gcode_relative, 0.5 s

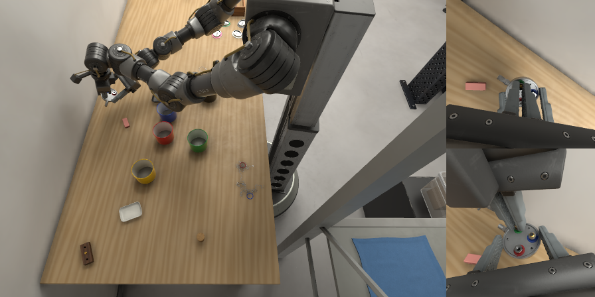R 672 53 894, 68 62 -39, 73 -64 23, 64. L 681 72 914, 29 -5 -96, 46 -87 19, 6. Base. Camera 96 702 1724, 8 -49 -87, -99 -16 1

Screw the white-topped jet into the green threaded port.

T1 G91 G1 X0.0 Y0.0 Z0.0 A0.0 B0.0 C0.0 S54.1
T2 G91 G1 X0.1 Y0.0 Z-0.1 A15.7 B4.9 C-54.2 S7.3
